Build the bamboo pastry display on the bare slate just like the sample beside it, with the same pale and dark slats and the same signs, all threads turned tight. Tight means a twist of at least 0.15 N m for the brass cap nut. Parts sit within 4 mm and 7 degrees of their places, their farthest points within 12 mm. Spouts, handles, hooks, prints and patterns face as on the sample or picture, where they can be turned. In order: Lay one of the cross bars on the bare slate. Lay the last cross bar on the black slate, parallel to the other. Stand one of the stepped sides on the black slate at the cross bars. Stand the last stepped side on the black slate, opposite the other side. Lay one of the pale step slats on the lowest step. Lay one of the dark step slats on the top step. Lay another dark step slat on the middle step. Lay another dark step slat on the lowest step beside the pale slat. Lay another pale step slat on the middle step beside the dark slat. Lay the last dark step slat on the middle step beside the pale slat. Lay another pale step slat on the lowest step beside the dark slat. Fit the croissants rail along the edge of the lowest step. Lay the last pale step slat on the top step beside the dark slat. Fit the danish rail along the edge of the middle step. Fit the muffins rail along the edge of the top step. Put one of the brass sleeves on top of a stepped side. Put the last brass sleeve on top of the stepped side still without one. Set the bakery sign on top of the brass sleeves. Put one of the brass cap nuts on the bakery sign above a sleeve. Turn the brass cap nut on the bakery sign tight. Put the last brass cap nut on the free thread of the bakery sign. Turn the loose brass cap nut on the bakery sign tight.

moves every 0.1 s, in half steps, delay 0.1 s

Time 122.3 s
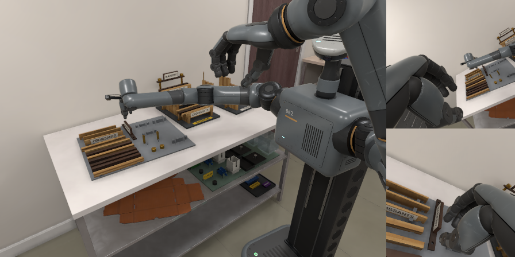C529 R406633538488599510472487595019t517529624i525564625m506565624r486565621e508605526 L517535374479592534564539434030t517476623i526430625m506430624r485430621e592574337

hold
R500510478502498500500 B500500500
R500522449504494501500
R499536416506490501500
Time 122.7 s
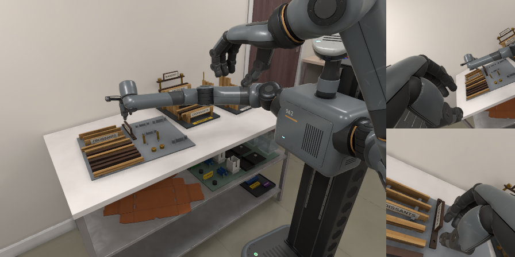C529 R406635535488599511471486595019t517529624i525564625m506565624r486565621e508606525 L517535375479592534564539434030t517476623i526430625m506430624r485430621e592574337

R500546392508488500500
R500552380508486500500
R501554378508486502500
R502558382508486502500e491524445
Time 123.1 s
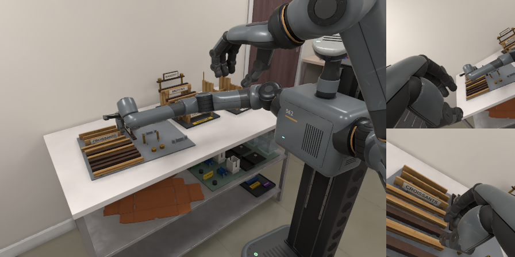C529 R406644512486598515462481591019t517529624i525564625m506565624r486565621e507612519 L517535374479592534564539434030t517476623i526430625m506430624r485430621e592574337

R500560390508486502500
R501560406506488501500
R501560427506492501500
R501552455504494501500
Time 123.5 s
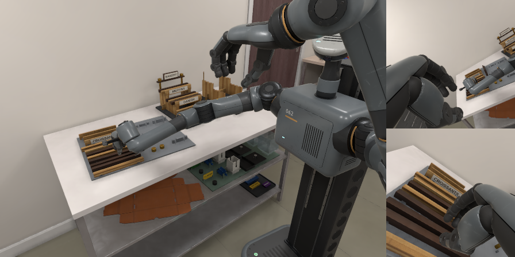C529 R406656492484597519455475586019t517529624i525564625m506565624r486565621e505617506 L517535374479592534564539434030t517476623i526430625m506430624r485430621e592574337

R500540478
R502522492
hold
hold
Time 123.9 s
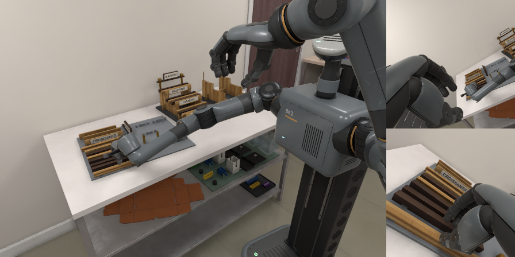C529 R406664485483596521453474584019t517529624i525564625m506565624r486565621e506620500 L517535374479592534564539434030t517476623i526430625m506430624r485430621e592574337

hold
R500512500
R500522500
R502526498
R502524498
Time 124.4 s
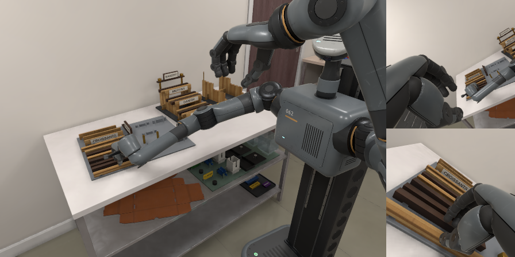C529 R406667485483596521453474584019t517529624i525564625m506565624r486565621e506621499 L517535374479592534564539434030t517476623i526430625m506430624r485430621e592574337

R500524500
R500520500
R500510500
hold
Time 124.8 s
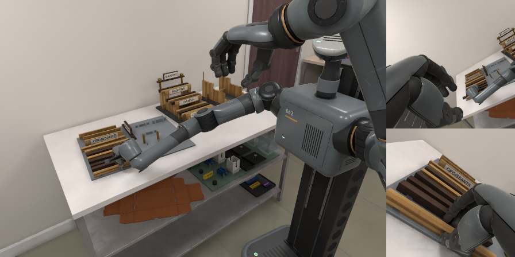C529 R406672485483596521453474584019t517529624i525564625m506565624r486565621e507623497 L517535374479592534564539434030t517476623i526430625m506430624r485430621e592574337

hold
Rt500503500i500496500m500498500r500498500
R500500500t500506500i499494500m500495500r500496500
Ri499494500r500496500
Rt500500499i500499499m500495500r500501500
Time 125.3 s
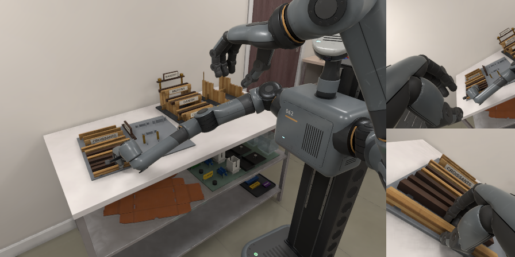C529 R406672485483596521453474584016t517530624i525563625m506564624r486564621e507623497 L517535374479592534564539434030t517476623i526430625m506430624r485430621e592574337

Rt501509497i500495498m500499499r500499500
Rt502517494i499491496m500498498r500498500
Rt503524492i499488496m500496498r500498499
Rt502522493m500495498r500497499
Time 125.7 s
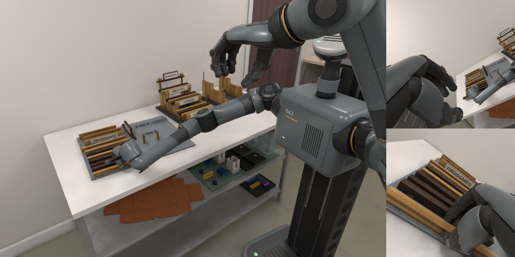C529 R406672485483596521453474584013t517531624i525561625m506561625r486563621e507623497 L517535374479592534564539434030t517476623i526430625m506430624r485430621e592574337

Ri499488496
Rt502520493i499487496
hold
R500496500
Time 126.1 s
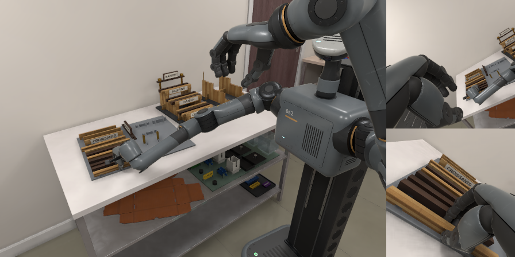C529 R406672485483596521453474584012t517533623i525561625m506562624r486562621e507623497 L517535374479592534564539434030t517476623i526430625m506430624r485430621e592574337

R500480500
R503460505500498500500
R513438525498488500500
R526422550498478500500
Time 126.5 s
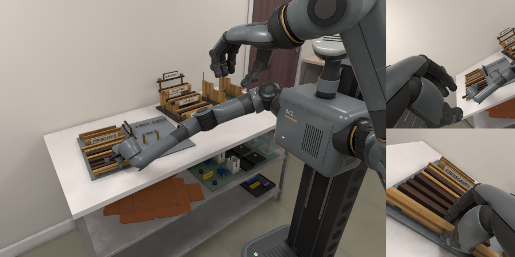C529 R406669485483596521453474584012t517533623i525561625m506561624r486562621e507622500 L517535374479592534564539434030t517476623i526430625m506430624r485430621e592574337

R540416575496468499500
R549420588496460499500
R554426595496456497500e568446659
R558430598497454495500e588422651
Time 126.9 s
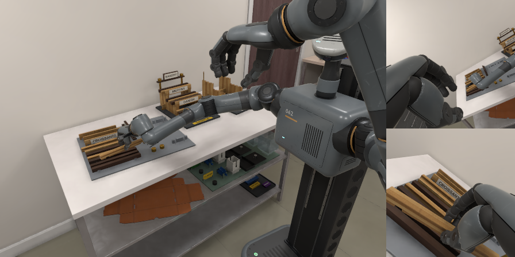C529 R414652499480597514435476572012t517533623i525561625m506561624r486562621e513619530 L517535375479592534564539434030t517476623i526430625m506430624r485430621e592574337

R557436591497454495500e593404625
R552442584499456496500e602376600
R546450573499462496500e594344560
R537458557499466496500
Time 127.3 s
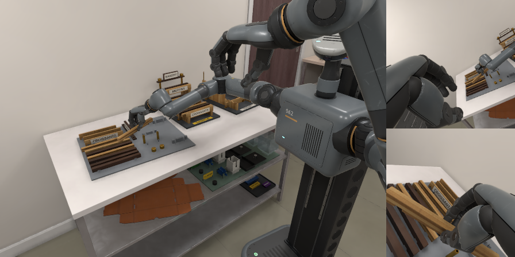C529 R426640519479598505414479548012t517533623i525561625m506561624r486562621e533598558 L517535375479592534564539434030t517476623i526430625m506430624r485430621e592574337

R532464543499470496500e564326474
R527470538499476496500e550370465
R521474537498484498500e538422473
R513486525e523464486
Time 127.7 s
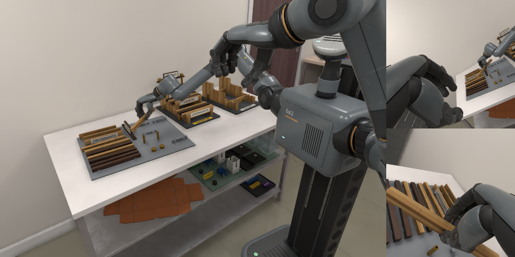C529 R433632530481598500406482528012t517533623i525561625m506561624r486562621e547564556 L517535374479592534564539434030t517476623i526430625m506430624r485430621e592574337

R505494513500496500500
hold
hold
hold
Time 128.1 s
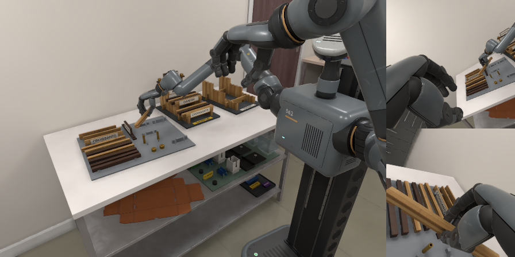C529 R435630534481598498405482524012t517533623i525561625m506561624r486562621e550559554 L517535375479592534564539434030t517476623i526430625m506430624r485430621e592574337

B500500496
B500500488
B500500476
L499500504 B500500464
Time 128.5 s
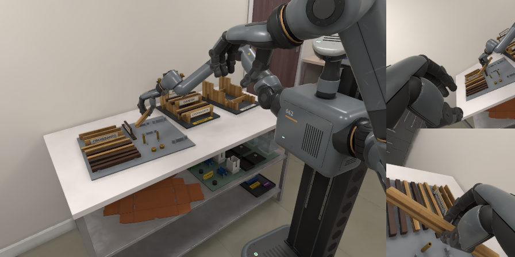C529 R436630535481598499405482525012t517533623i525561625m506561624r486562621e551559555 L516535375479592534563539433030t517476623i526430625m506430624r485430621e591574337

R501502504 B500500454
B500500446
R501498504 L500498502 B500500439
R502498502500502500500 B500500433
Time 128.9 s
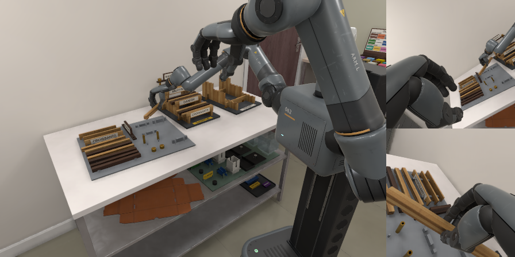C529 R447630558481598501409482537012t517533623i525561625m506561624r486562621e564559563 L506535389483592536554539426030t517476623i526430625m506430624r485430621e575574342

L500500502 B500500427
B500500423
B500500420
Rt503520493i499487495r500497499 B500500419
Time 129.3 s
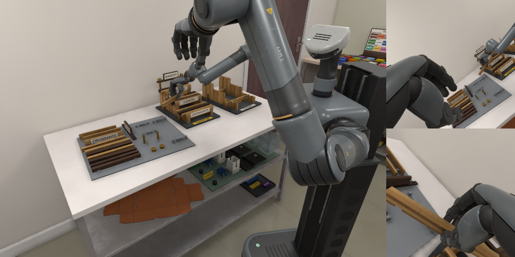C529 R472630592482598505419482556012t517533623i525561625m506561624r486562621e587559572 L494535415492592539537539416030t517476623i526430625m506430624r485430621e552574353

R502498500 B500500420
B500500422
B499500425
B499500431
